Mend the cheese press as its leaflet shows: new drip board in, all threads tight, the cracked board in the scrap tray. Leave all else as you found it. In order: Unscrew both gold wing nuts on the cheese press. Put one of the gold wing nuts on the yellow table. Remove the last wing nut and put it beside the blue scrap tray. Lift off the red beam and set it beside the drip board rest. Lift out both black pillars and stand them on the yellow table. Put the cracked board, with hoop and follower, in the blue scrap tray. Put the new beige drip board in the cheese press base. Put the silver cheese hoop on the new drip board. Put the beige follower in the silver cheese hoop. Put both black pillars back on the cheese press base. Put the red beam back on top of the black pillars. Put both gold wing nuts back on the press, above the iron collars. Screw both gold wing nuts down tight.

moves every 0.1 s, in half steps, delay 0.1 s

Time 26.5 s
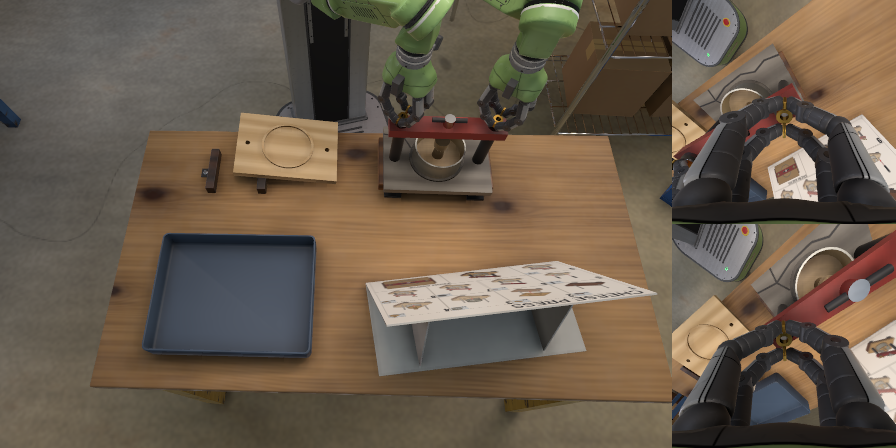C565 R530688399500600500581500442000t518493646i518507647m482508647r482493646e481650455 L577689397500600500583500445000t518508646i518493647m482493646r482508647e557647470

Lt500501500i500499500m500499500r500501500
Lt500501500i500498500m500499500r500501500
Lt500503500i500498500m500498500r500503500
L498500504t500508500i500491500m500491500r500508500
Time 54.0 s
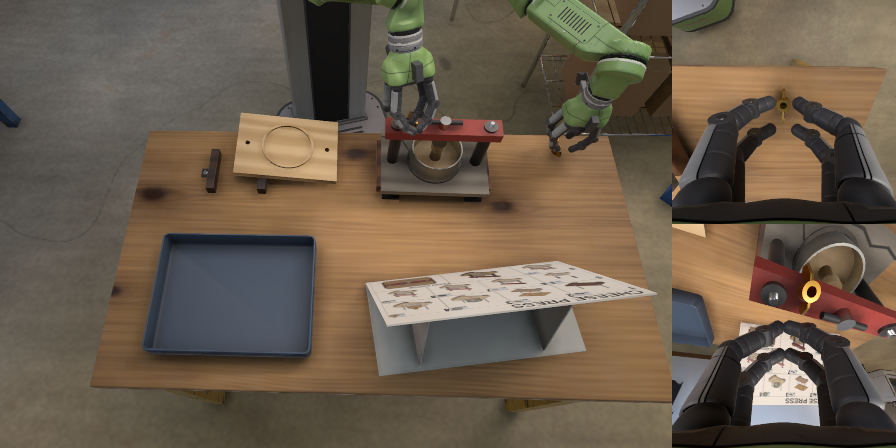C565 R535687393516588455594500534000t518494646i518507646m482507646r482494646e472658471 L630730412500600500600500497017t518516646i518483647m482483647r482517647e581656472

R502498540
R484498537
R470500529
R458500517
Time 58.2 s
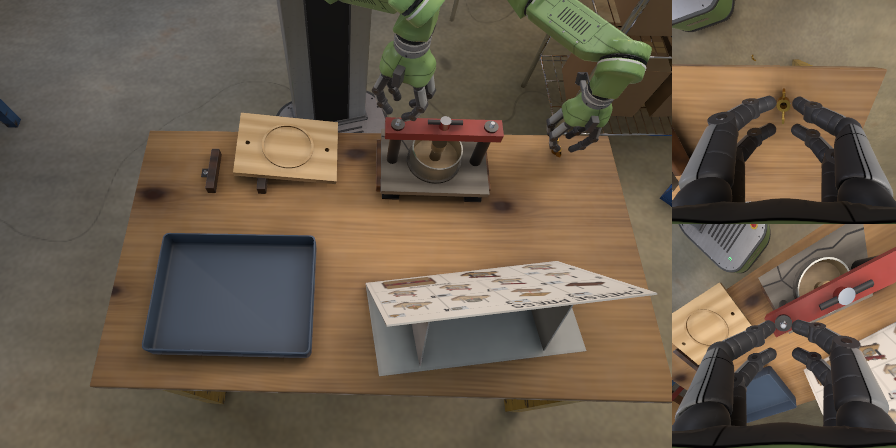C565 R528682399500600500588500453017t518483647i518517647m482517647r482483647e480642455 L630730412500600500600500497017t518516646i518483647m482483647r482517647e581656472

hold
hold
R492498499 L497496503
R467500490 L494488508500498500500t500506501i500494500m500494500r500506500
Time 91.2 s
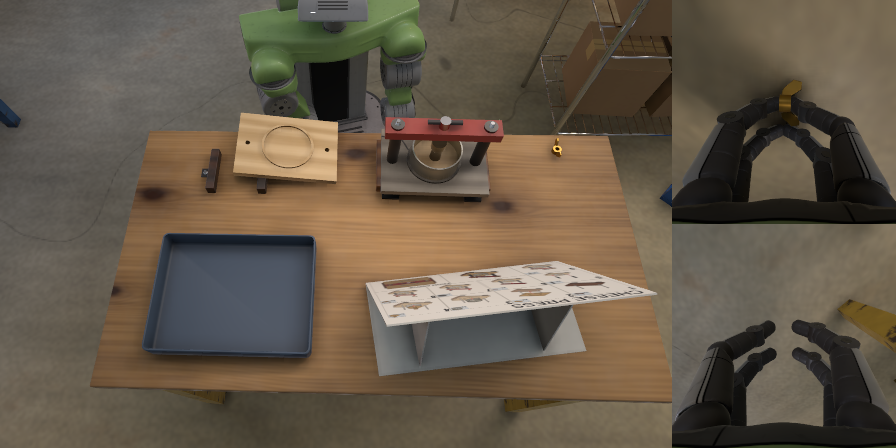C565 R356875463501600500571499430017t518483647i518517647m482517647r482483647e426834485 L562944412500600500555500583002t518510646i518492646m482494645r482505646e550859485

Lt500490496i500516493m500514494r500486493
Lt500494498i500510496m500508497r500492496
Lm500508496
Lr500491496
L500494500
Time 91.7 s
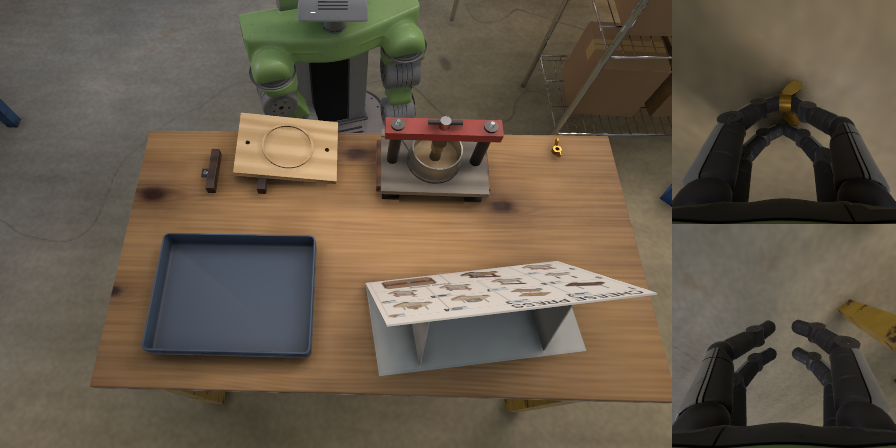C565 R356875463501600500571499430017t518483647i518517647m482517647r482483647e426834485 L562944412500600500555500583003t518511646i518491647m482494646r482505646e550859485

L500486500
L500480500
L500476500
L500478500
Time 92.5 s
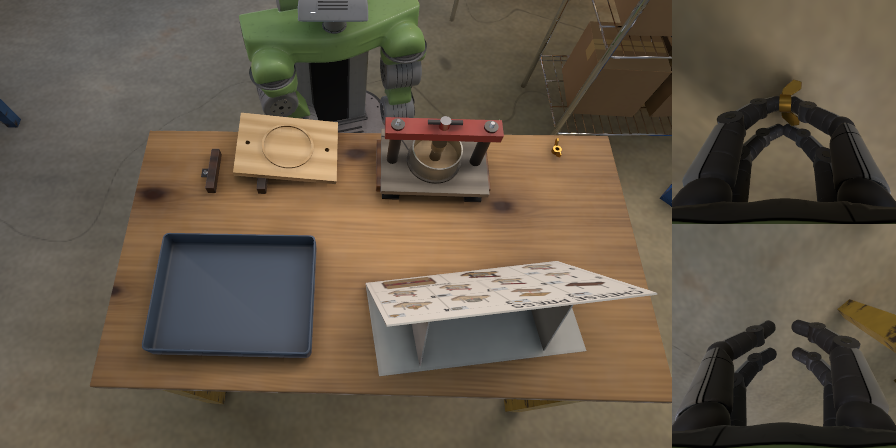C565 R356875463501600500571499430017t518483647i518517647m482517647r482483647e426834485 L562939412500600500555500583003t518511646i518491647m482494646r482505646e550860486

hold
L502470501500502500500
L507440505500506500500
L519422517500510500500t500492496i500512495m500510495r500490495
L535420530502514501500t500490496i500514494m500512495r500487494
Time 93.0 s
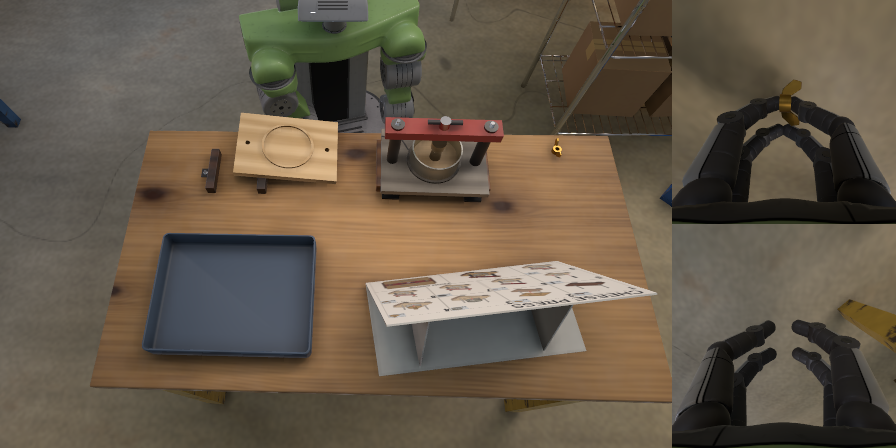C565 R356875463501600500571499430017t518483647i518517647m482517647r482483647e426834485 L564928414500600499559501581003t518511646i518491647m482494646r482505646e550859489

L555430545502516501500t500489495i500516492m500514493r500485492
L569446558502516501500t500487494i500519491m500516492r500483491
L573456564502518501500t500486493i500521489m500519490r500481489
L576458566502520501500t500485492i500523488m500521489r500479488
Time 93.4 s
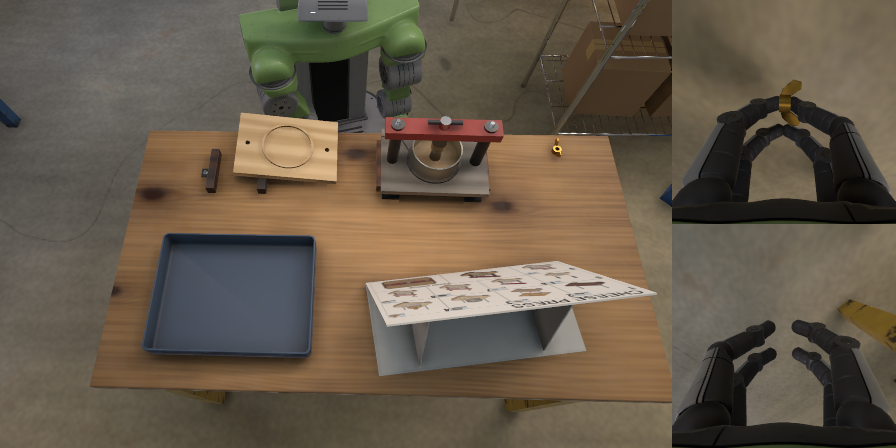C565 R356875463501600500571499430017t518483647i518517647m482517647r482483647e426834485 L578915425499600499568501573002t518510646i518492647m482494646r482505646e552859497

L576460566503520499500
L576460566503518499500t500485493
L575460567500518500500
L576458566500520500500
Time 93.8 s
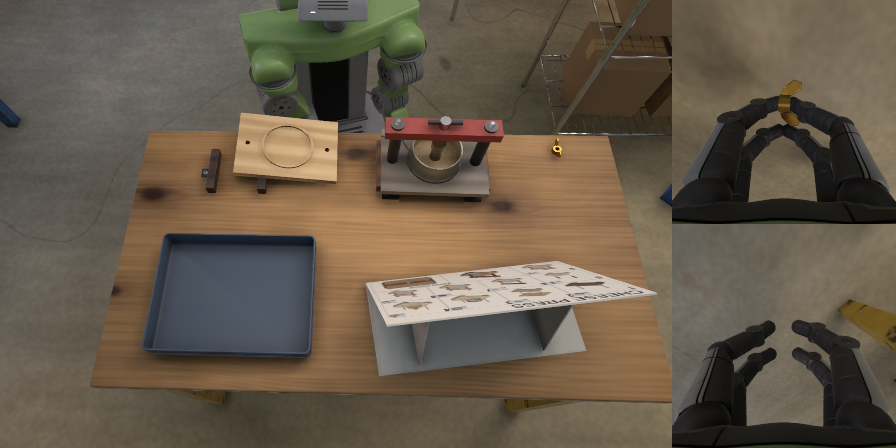C565 R356875463501600500571499430017t518483647i518517647m482517647r482483647e426834485 L594907438499600499578501563002t518509646i518492647m482494645r482505645e554857502

L576460566503518499500
L576460566503518499500
L574460565503516499500
L573460564503514499500
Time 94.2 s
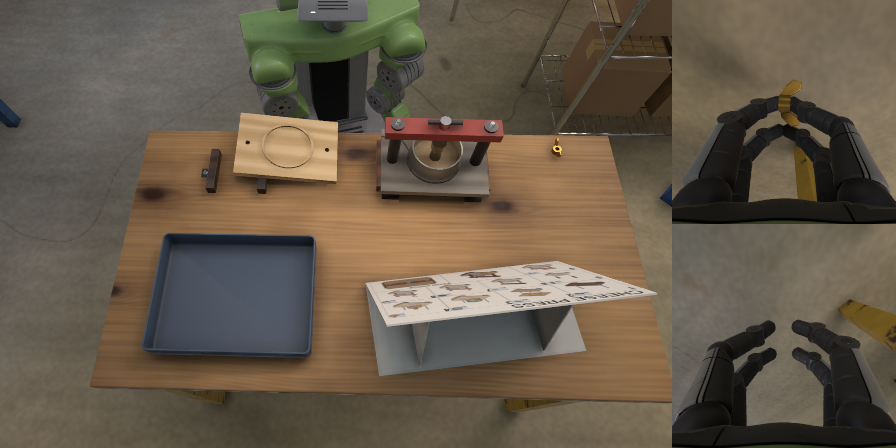C565 R356875463501600500571499430017t518483647i518517647m482517647r482483647e426834485 L611898452499600499586501552002t518509646i518492647m482494645r482505645e558853504

L561466555503512499500
L547476542500508500500
Re500502500 L525486522e510482502
L509494508t500490496i500516492m500514493r500486493
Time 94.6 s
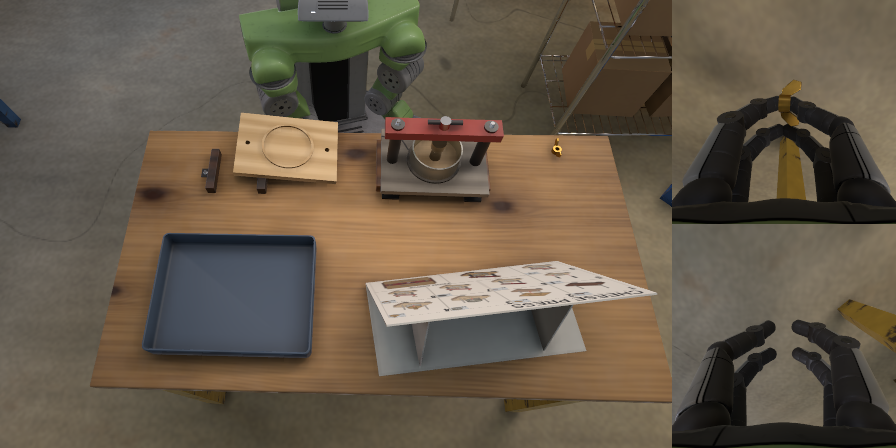C565 R356875463500600500571499429017t518483647i518517647m482517647r482483647e426834485 L621893460499600499588501547002t518509646i518492647m482494645r482505645e562849504

L501500503503500499500t500494498i500511496m500508497r500492497
Lr500491496
Lr500491496
L500498500t500493497i500511495m500509496
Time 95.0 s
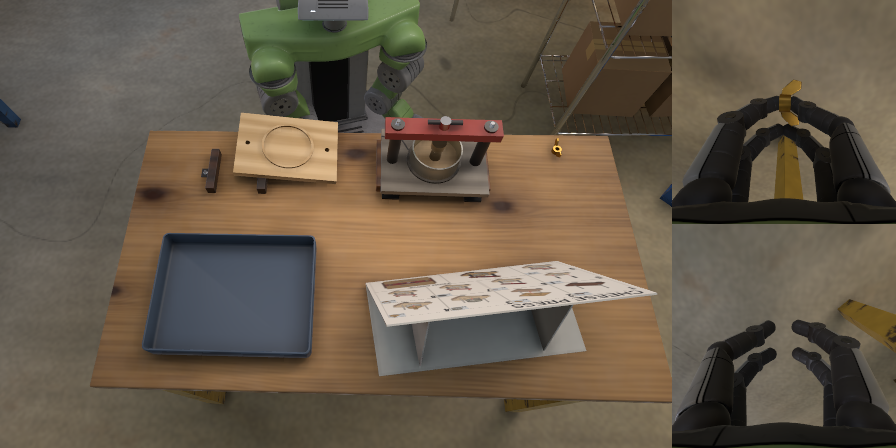C565 R356875463500600500571499430017t518483647i518517647m482517647r482483647e426834485 L621893461499600500588500547003t518510646i518491647m482494646r482505646e561848504

R502496501 L500494500
R500490500 L500490500
R499482502e502482501 L500484500e499484502
R499476502e502472501 L500476500e497474501
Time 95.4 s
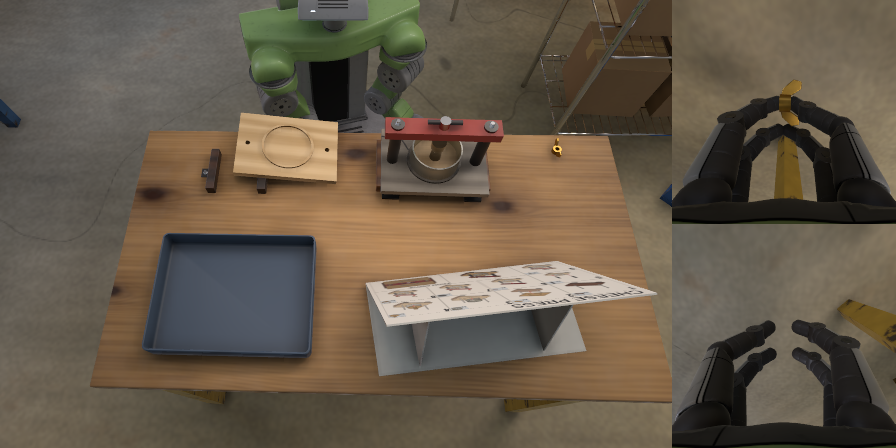C565 R356873463500600500571499430017t518483647i518517647m482517647r482483647e426832485 L621891461499600501588500547003t518510646i518491647m482494646r482505646e562847504

R500470500e502468501 L500468500e499466502
R500464500e500466500 L500464500e499464502
R500458500e502460501 L500458500e500460500
R500452500e502454501 L500452500e500454500
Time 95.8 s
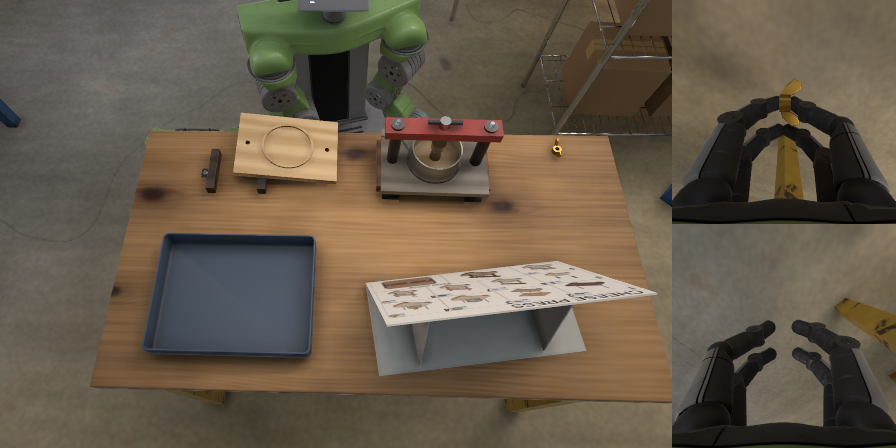C565 R356865463500600500571499429017t518483647i518517647m482517647r482483647e426825485 L621883461499600501588500547003t518510646i518491647m482494646r482505646e562839504

R500446500e500450500 L500446500e500450500
R499442502e500446500 L500442500e500448500
R499446502e500450500 L500446500e500450500
R500452500e500454500 L499452502e500454500
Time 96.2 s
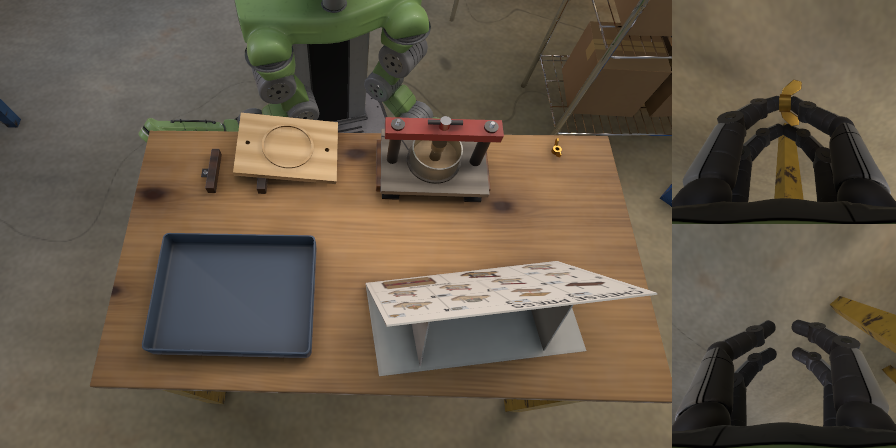C565 R356854463500600500571499430017t518483647i518517647m482517647r482483647e426813485 L621871460500600500588500547003t518510646i518491647m482494646r482505646e562828504

R500456500e502456501 L501456503e500456500
R500458500e502456501 L502458501e500456500
R502456501e502456501 L500456500e500456500
R500456500e502456501 L500456500e500456500
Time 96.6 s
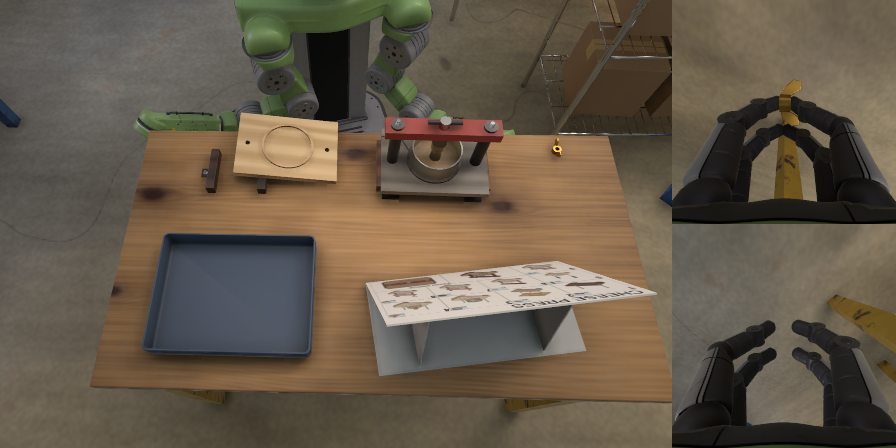C565 R356844463500600500571499430017t518483647i518517647m482517647r482483647e426804485 L621862461499600500588500547003t518510646i518491647m482494646r482505646e562818504

R499454502e500456500 L500454500e500456500
R499454502e500456500 L500454500e500456500
R500456500e500458500 L500456500e500456500
R500456500e500458500 L500456500e500456500
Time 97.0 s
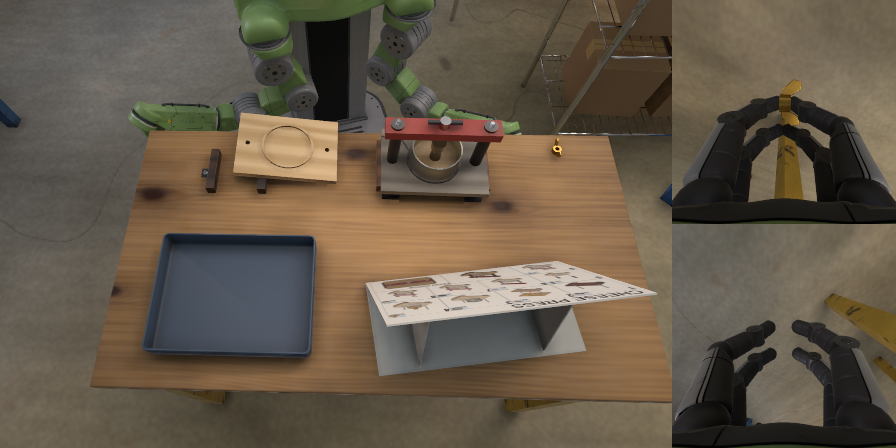C565 R356834463500600500571499430017t518483647i518517647m482517647r482483647e426794485 L621852460499600500588500547003t518510646i518491647m482494646r482505646e562808504

R500456500e502458501 L499456502e499458502
R499458502e502458501 L499458502e499458502
R501458503e502458501 L500458500e500458500
R500456500e502458501 L500456500e500458500
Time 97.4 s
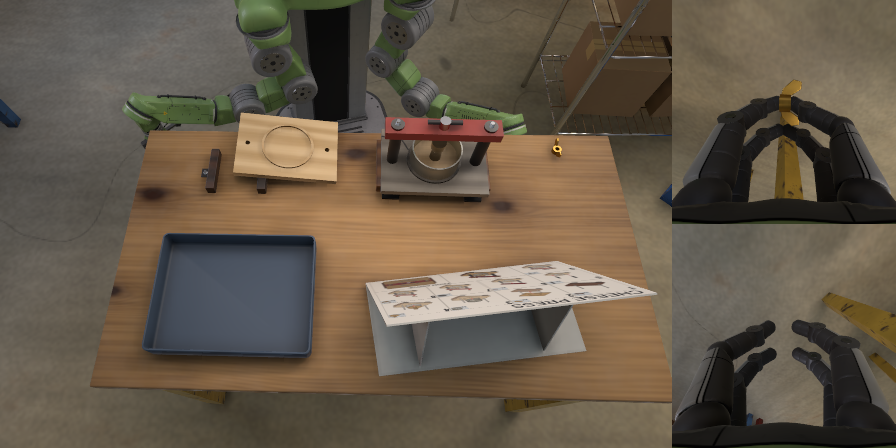C565 R356825463500600500571499430017t518483647i518517647m482517647r482483647e426785485 L621843460499600500588500547003t518510646i518491647m482494646r482505646e562799504

R500458500e500458500 L502458501e500458500
R500458500e500458500 L502458501e500458500
R499458502e502458501 L500458500e500458500
R499458502e502460501 L499458502e499458502
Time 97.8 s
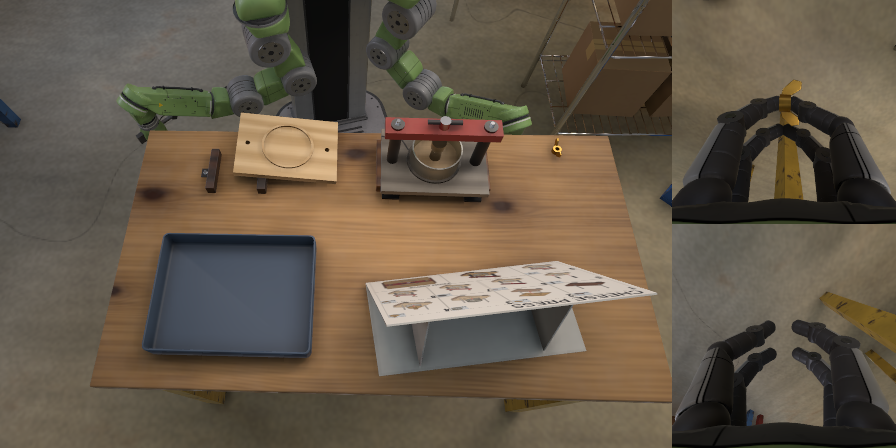C565 R356816463500600500571499430017t518483647i518517647m482517647r482483647e426776485 L621834460499600500588500547003t518510646i518491647m482494646r482505646e562790504

R502458501e502460501 L499458502e499458502
R500454500e500456500 L500454500e500458500
R500458500e500458500 L500458500e500458500
R499458502e500460500 L500460500e500458500
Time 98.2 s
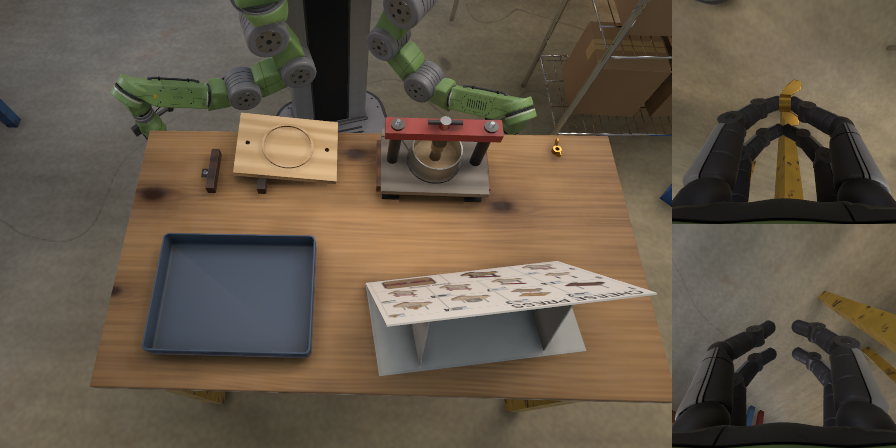C565 R356807463500600500571499430017t518483647i518517647m482517647r482483647e426767485 L621824460499600500588500547003t518510646i518491647m482494646r482505646e562781504

R499458502e502460501 L499458502e500460500
R500458500e500458500 L499456502e500460500
R502460501e502460501 L502460501e500460500
R499460502e502462501 L502462501e500460500
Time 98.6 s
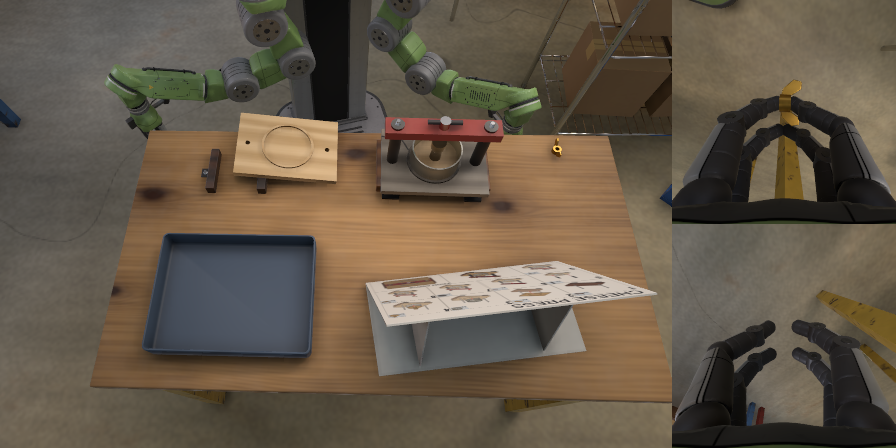C565 R356798463500600500571499430017t518483647i518517647m482517647r482483647e426758485 L621816460499600500588500547003t518510646i518491647m482494646r482505646e562772504

R499460502e500460500 L499460502e500460500
R500460500e500460500 L499458502e499460502
R500460500e502462501 L500460500e500460500
R499460502e500462500 L500462500e500462500
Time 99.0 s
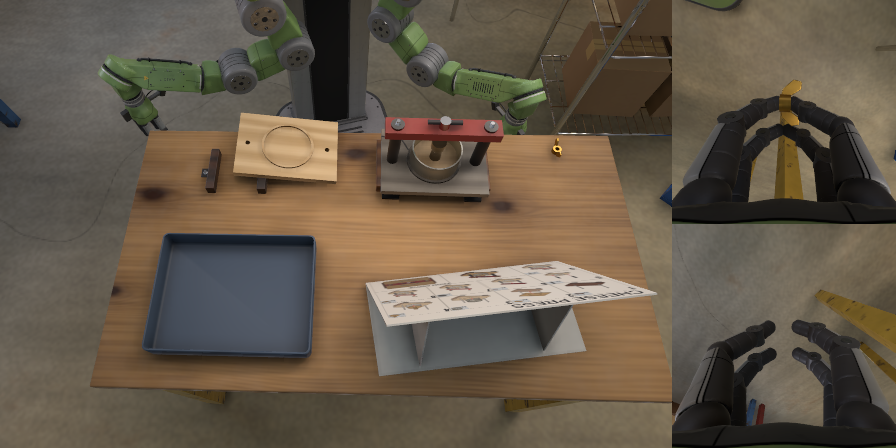C565 R356790463500600500571499430017t518483647i518517647m482517647r482483647e426749485 L621807460499600500588500547003t518510646i518491647m482494646r482505646e562764504

R499462502e502462501 L500462500e500462500
R502462501e502462501 L499460502e500462500
R502464501e502464501 L499462502e500464500
R499468502e500468500 L502468501e499466502
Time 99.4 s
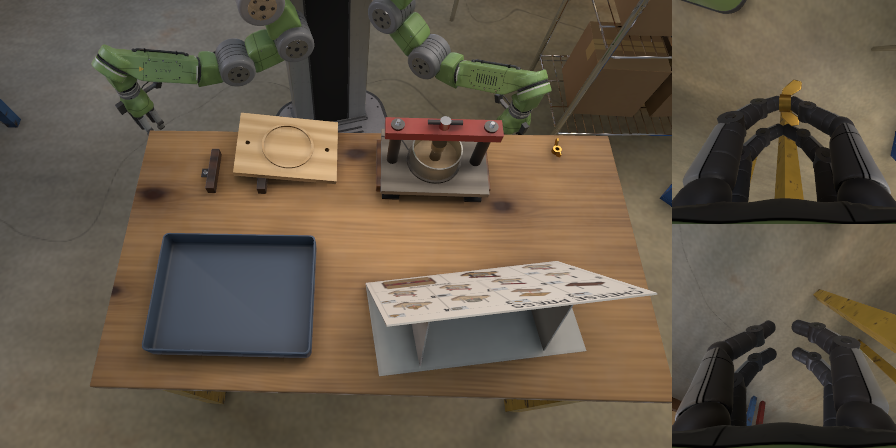C565 R356782463500600500571499430017t518483647i518517647m482517647r482483647e426741485 L621799460499600500588500547003t518510646i518491647m482494646r482505646e562756504

R499474502e500472500 L502476501e497468501
R500482500e503478499 L500482500e497478501
R500490500e502488501 L499488502e497488501
hold
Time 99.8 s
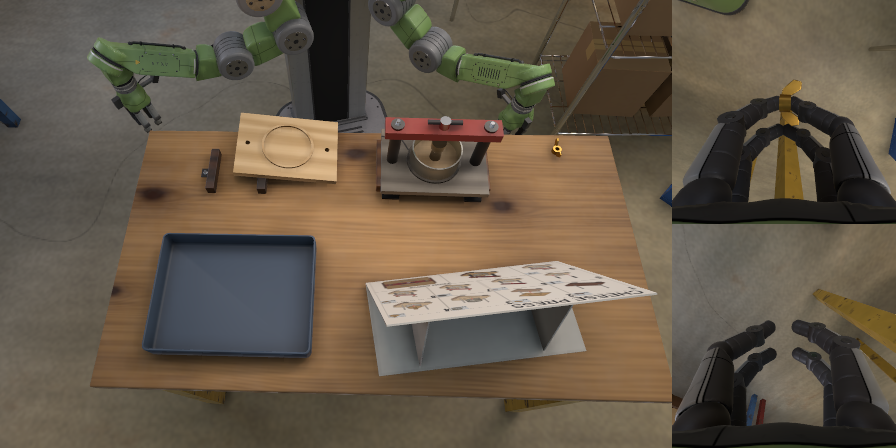C565 R356778463501600500571499430017t518483647i518517647m482517647r482483647e426737485 L621795460499600500588500547003t518510646i518491647m482494646r482505646e561751504

hold
hold
R501494503e503496499 L500496500e500498500
R501490503e503492499 L500490500e500492500
R499482502e501484498 L500484500e497484501
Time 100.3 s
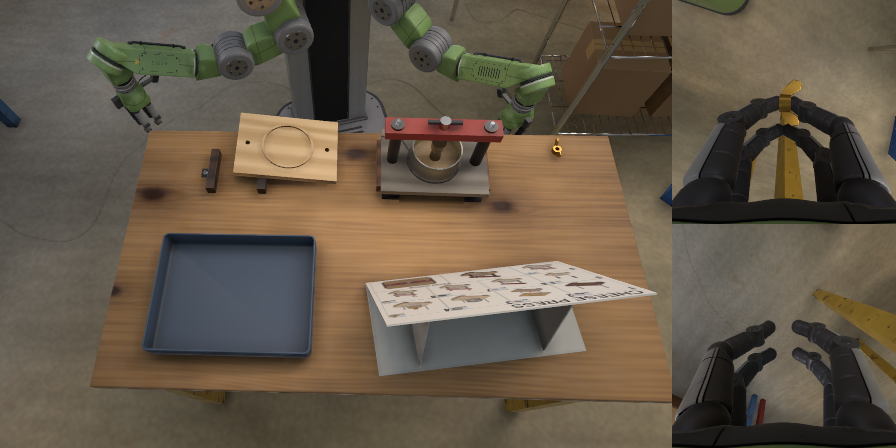C565 R356777463500600500571499430017t518483647i518517647m482517647r482483647e426736486 L621795460499600501588500547003t518510646i518491647m482494646r482505646e561750504

R500476500e501476498 L499476502e497476501
R500468500e500472500 L499468502e499470502
R499462502e500468500 L502462501e501468498
R499458502e500462500 L502458501e503466499
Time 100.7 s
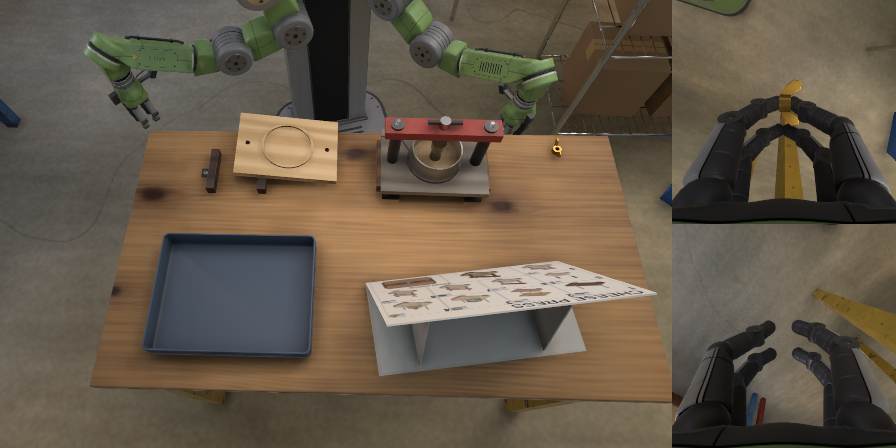C565 R356771463500600500571499430017t518483647i518517647m482517647r482483647e426730485 L621789460500600500588500547003t518510646i518491647m482494646r482505646e562744504

R499458502e500462500 L499458502e500464500
R500462500e500464500 L499462502e500464500
R500464500e500466500 L500466500e500464500
R499464502e502464501 L500464500e500464500
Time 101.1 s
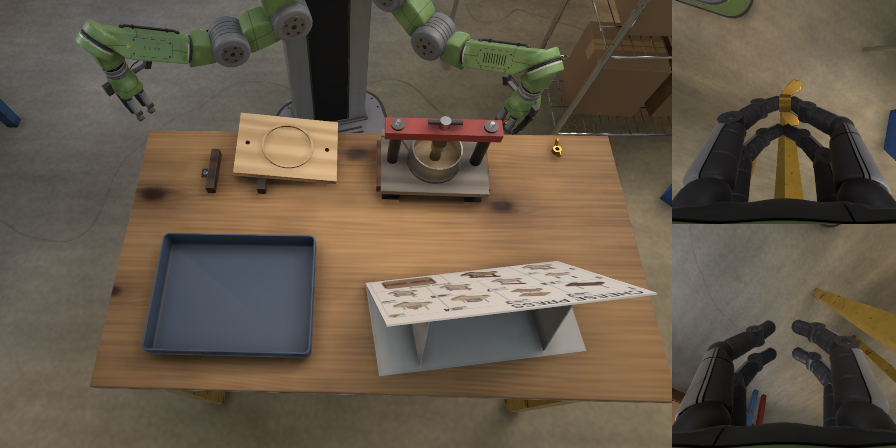C565 R356763463500600500571499430017t518483647i518517647m482517647r482483647e425722485 L621781460499600500588500547003t518510646i518491647m482494646r482505646e562736504

R499464502e502464501 L499464502e500464500
R501462503e502464501 L501462503e500464500
R502462501e502464501 L501462503e500464500
R500462500e500464500 L500462500e500464500
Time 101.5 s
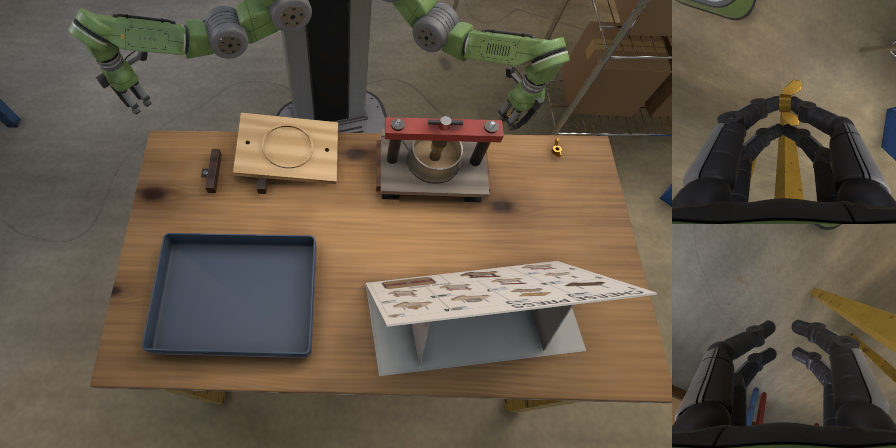C565 R356756463500600500571499430017t518483647i518517647m482517647r482483647e426716485 L621774461499600501588500547003t518510646i518491647m482494646r482505646e562730504

R499464502e500464500 L500464500e500464500
R499464502e500464500 L500464500e500464500
R499466502e502466501 L499466502e499466502
R500464500e502466501 L499464502e499466502
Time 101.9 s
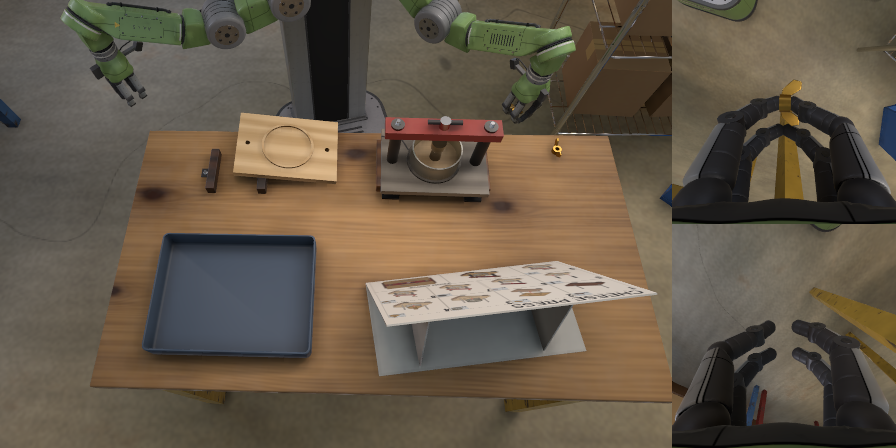C565 R356747463500600500571499430017t518483647i518517647m482517647r482483647e425706485 L621765460499600500588500547003t518510646i518491647m482494646r482505646e562721504

R502466501e502466501 L501466503e500466500
R501464503e502466501 L502464501e500464500
R499464502e500466500 L500466500e500464500
R499462502e500464500 L500462500e500464500
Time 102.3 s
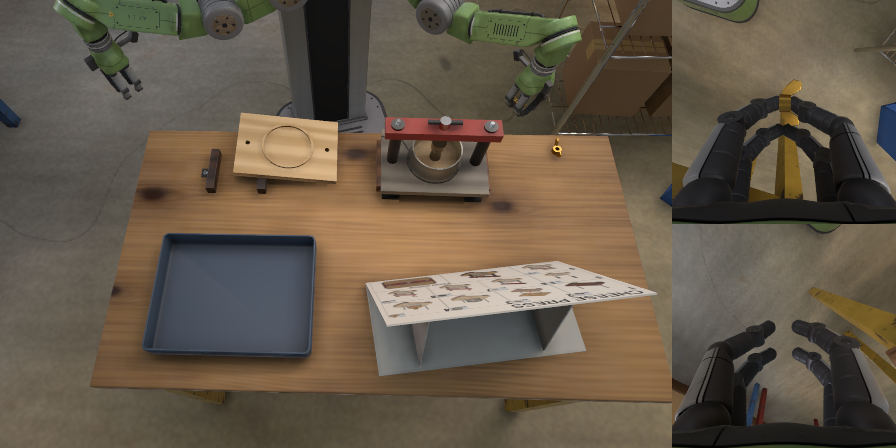C565 R356740463500600500571499430017t518483647i518517647m482517647r482483647e426699485 L621757460499600500588500547003t518510646i518491647m482494646r482505646e562713504

R500466500e500466500 L499464502e499466502
R499468502e502468501 L501466503e499466502
R499464502e500466500 L499466502e500466500
R501464503e502466501 L499464502e500466500
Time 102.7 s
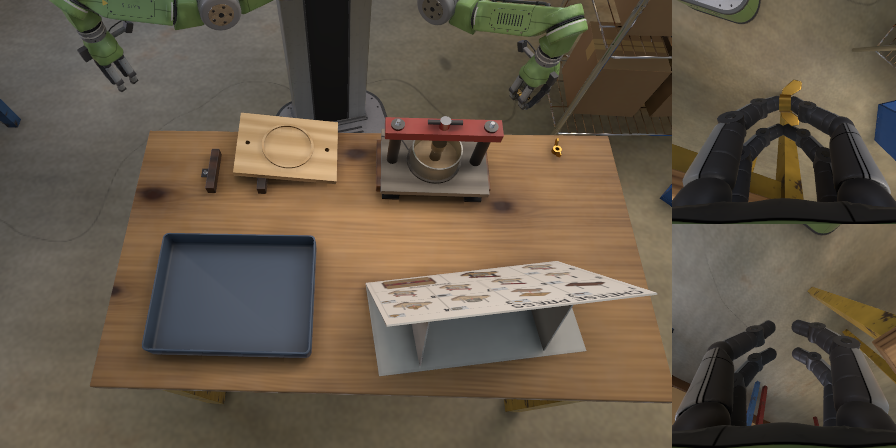C565 R356733463500600500571499430017t518483647i518517647m482517647r482483647e425691485 L621750460499600500588500547003t518510646i518491647m482494646r482505646e562705504

R502466501e502466501 L499466502e500468500
R500468500e500468500 L501468503i500510496e500468500
R499466502e500466500 L502466501e500466500
R499462502e500464500 L500462500e500464500
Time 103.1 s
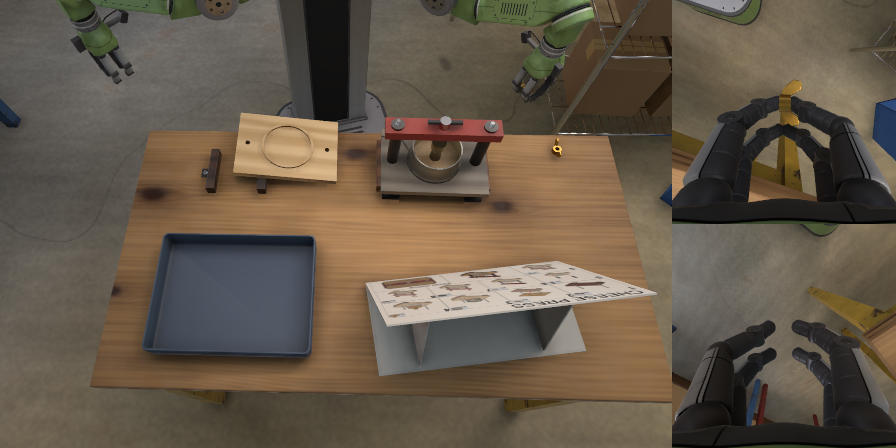C565 R356725463501600500571499430017t518483647i518517647m482517647r482483647e426684485 L621743461499600500588500547003t518510646i518491647m482494646r482505646e562698504

R499464502e500466500 L500464500e500466500
R499468502e502470501 L499468502e499468502
R501468503e502468501 L499468502e499468502
R501464503e502466501 L501466503e500466500
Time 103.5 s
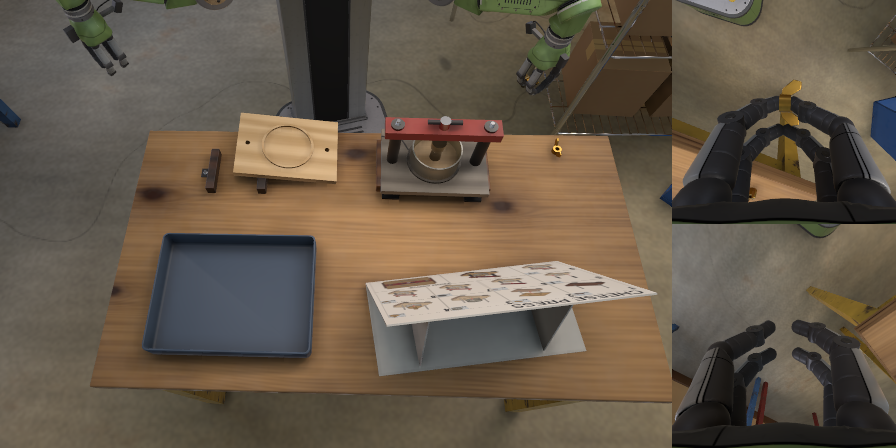C565 R356718463500600500571499430017t518483647i518517647m482517647r482483647e426677485 L621736460499600500588500547003t518510646i518491647m482494646r482505646e562691504

R500464500e500466500 L501464503e500466500
R500466500e500468500 L499466502e500466500
R499468502e500468500 L500466500e500468500
R499468502e502468501 L500468500e500468500
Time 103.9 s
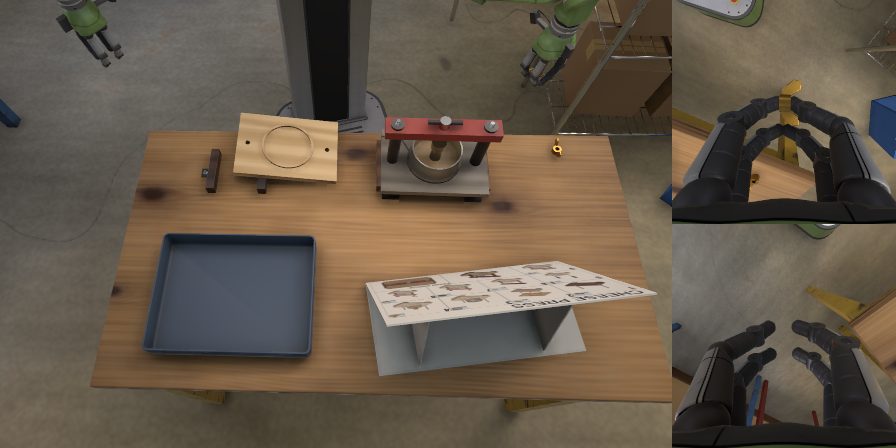C565 R356710463500600500571499430017t518483647i518517647m482517647r482483647e425669485 L621728460499600500588500547003t518510646i518491647m482494646r482505646e562684504

R501468503e502468501 L499468502e500468500
R501466503e502468501 L501468503e499468502
R499468502e500468500 L501468503e500468500
R499466502e500468500 L499466502e500468500
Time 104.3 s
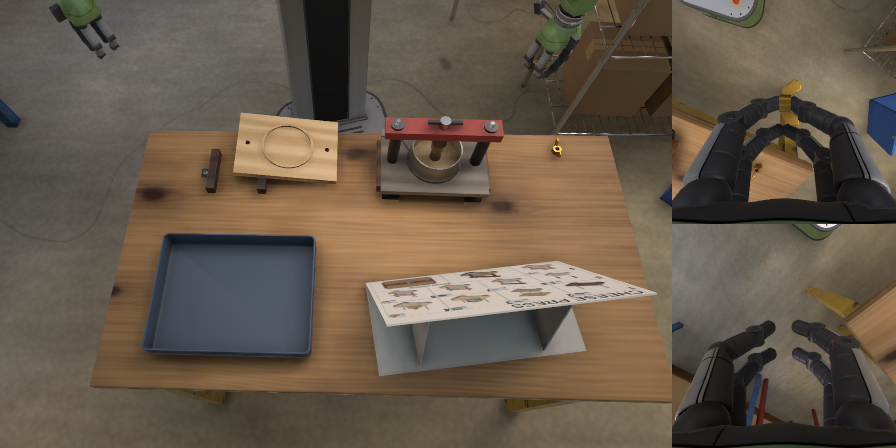C565 R356704463500600500571499430017t518483647i518517647m482517647r482483647e426662485 L621721460499600500588500547003t518510646i518491647m482494646r482505646e562677504

R500468500e500470500 L499468502e500470500
R500470500e502472501 L500470500e500470500
R501470503e502470501 L502470501e500470500
R501470503e502470501 L501470503e500470500
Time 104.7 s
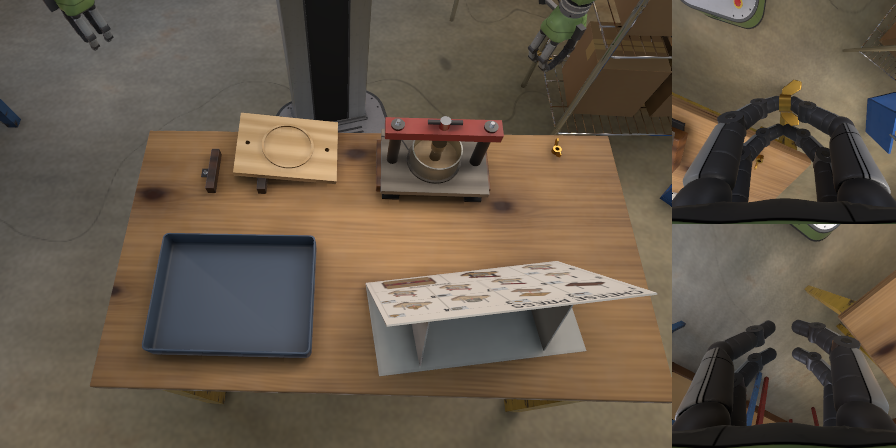C565 R356697463500600500571499430017t518483647i518517647m482517647r482483647e426656485 L621715460499600500588500547003t518510646i518491647m482494646r482505646e562670504

R499474502e503472499 L501474503e497472501
R499482502e503478499 L499480502e497474501
R499488502e503486499 L499488502e497484501
hold
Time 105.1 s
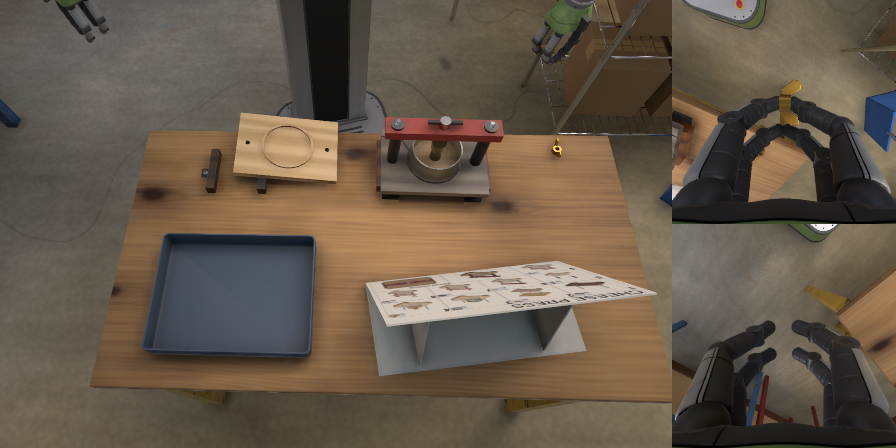C565 R356692463501600500571499429017t518483647i518517647m482517647r482483647e426651485 L621710460499600501588500547003t518510646i518491647m482494646r482505646e561665504

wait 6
L499498502
hold
hold
R512498483500496500500 L484498491498502499500
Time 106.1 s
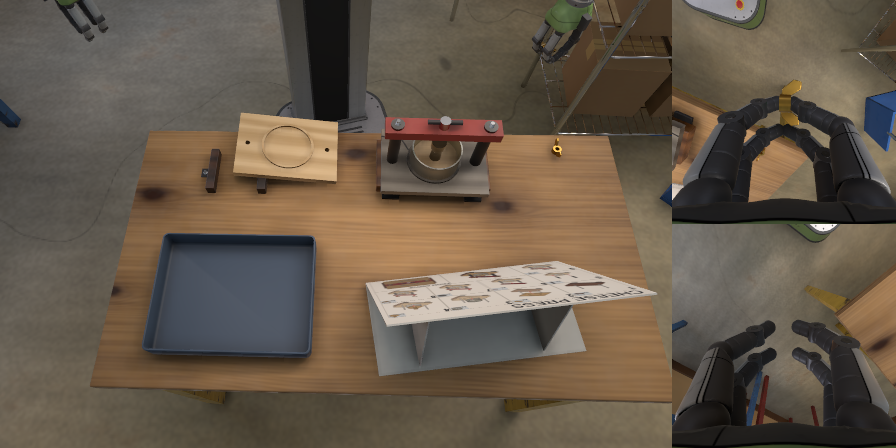C565 R356692463501600500571499430017t518483647i518517647m482517647r482483647e426651485 L621710461499600501588500547003t518510646i518491647m482494646r482505646e561665504

R523496462502490501500 L466496477498504499500
R531496444502484501500 L448496464498508499500
R536498431500480500500 L435496454500512500500
R540496423500478500500 L426496449500516500500
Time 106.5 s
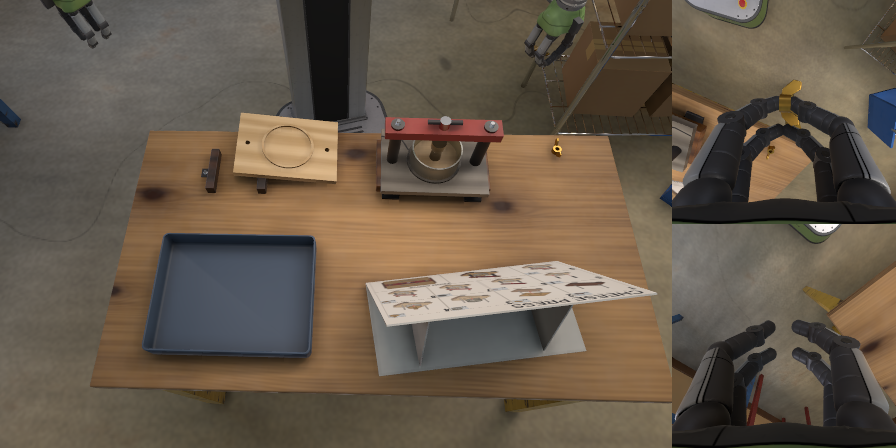C565 R360691455500600501576500435017t518483647i518517647m482517647r482483647e427651484 L615709456500600499590500544003t518510646i518491647m482494646r482505646e558666505

R542496422500476500500 L423494445500518500500t500491495i500512494m500511494r500489494
R543494425500474500500 L420494448499522502500t500489495i500515493m500513493r500486493
R544494428500472500500 L418494452499524502500t500488494i500517492m500516492r500484492
R546494428500470500500 L416496457499528502500t500487494i500519491m500517491r500482491
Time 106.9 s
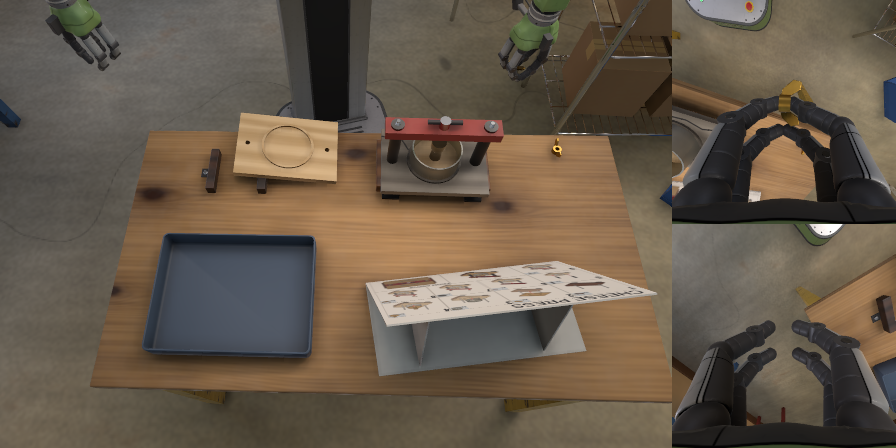C565 R369691436499600502587502451017t518483647i518517647m482517647r482483647e429650478 L595708443501600500596499529002t518510646i518491647m482494646r482505646e552666504

R548496429500470500500 L414496461499530502500t500485493i500521489m500519490r500480489
R552496431500470500500 L413496465499532502500i500522488m500520489r500479488
R555494432500468500500 L411496468497534501500
R556494435500466500500 L410496472493538501500
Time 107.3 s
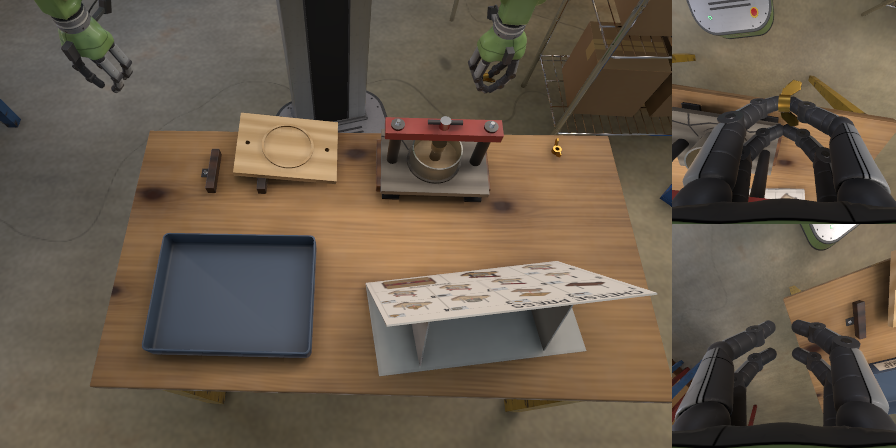C565 R380690420498600503596503473017t518483647i518517647m482517647r482483647e431649472 L576708435501600500600499506002t518509646i518492647m482494645r482504646e549666504

R559494438500466500500 L407496477491540501500
R564494443500466500500 L408496482487540499500
R568494444501466498500 L408496486484542497500
R569496447501464498500 L405498492474542495500
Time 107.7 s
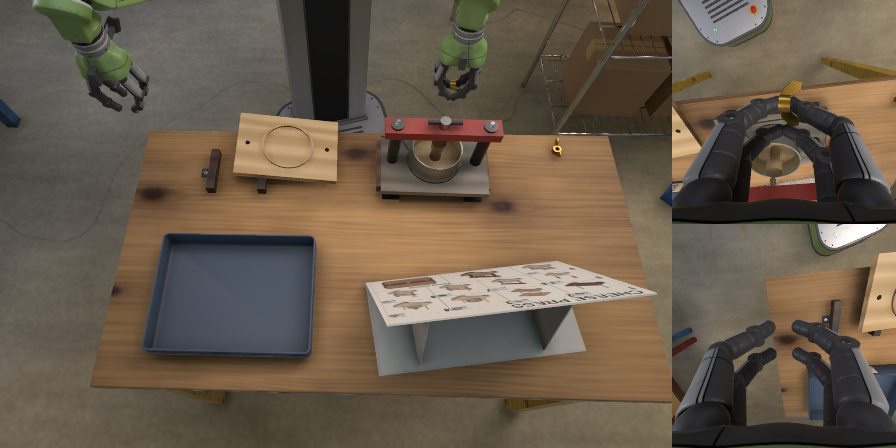C565 R393689406497600504600503498017t518483647i518517647m482517647r482483647e433648466 L556707430502600493597497477002t518509646i518492647m482494645r482504646e545669508

R572496450500464500500 L405498494465542491500e490522563
R575496456503464499500 L405498494460542487500
R577494459503464499500 L407498493459542484500
R579494462501464498500 L407500488458542482500
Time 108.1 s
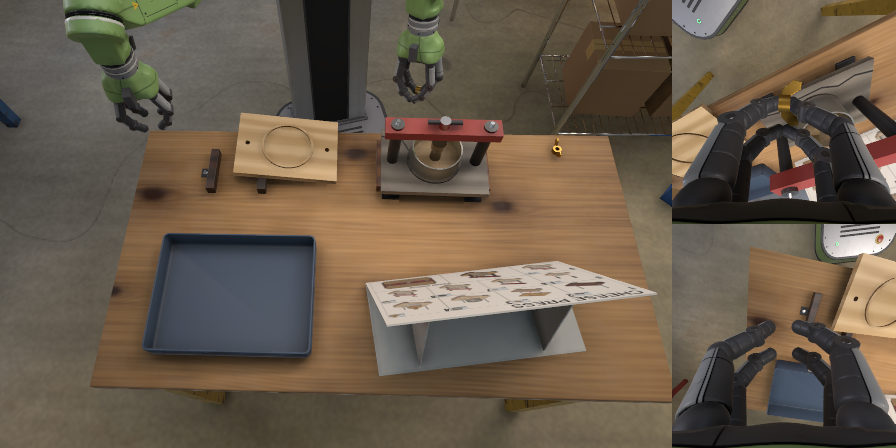C565 R408689395496600506597502525017t518483647i518517647m482517647r482483647e437646460 L535707427504594468584479451002t518509646i518492647m482494645r482504646e545673521

R580496465501464498500e524484480 L407502484459540480500
R581496468503464499500 L409504478458536475500
R584498471503464499500 L412504473459534474500
R585498475501464498500 L413504465460532472500
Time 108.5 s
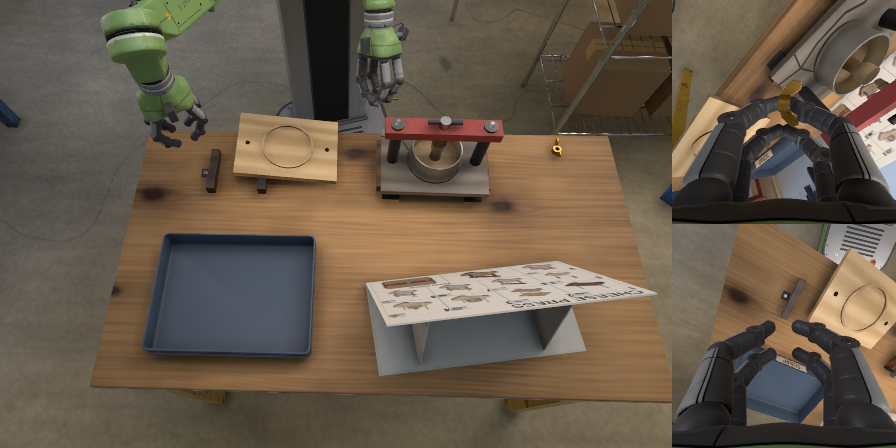C565 R425688387495600507586501550017t518483647i518517647m482517647r482483647e443643456 L515707423506580440562450440002t518509646i518492647m482494645r482504646e549677525

R586498478501466498500 L416504457458530471500
R587498481503466497500 L423506447457526468500
R586496483503466497500 L430508439459522469500
R586496483503468499500 L439508430459518469500
